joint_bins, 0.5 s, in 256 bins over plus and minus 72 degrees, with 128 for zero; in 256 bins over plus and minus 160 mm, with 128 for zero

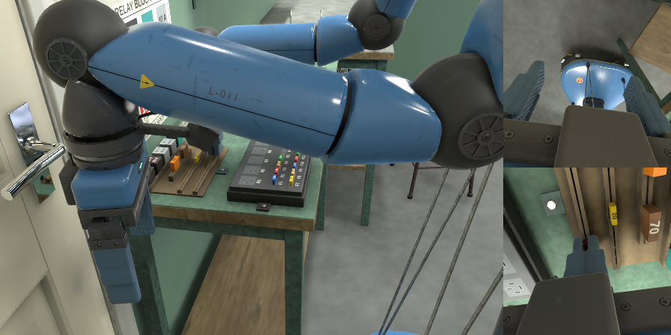R joints 15 12 76 0 -88 -90, 492 -325 850, 0 0 -100, 97 -26 0, 4. L joints -5 21 87 0 -109 5, 558 171 988, 0 0 -100, 0 -100 0, 94. Torso joints 805. Base. Camera 438 538 1303, -2 -86 -51, -100 5 -4

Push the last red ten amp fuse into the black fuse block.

125 109 161 128 114 131 0 128 128 128 128 128 128 255 128 128 128 128
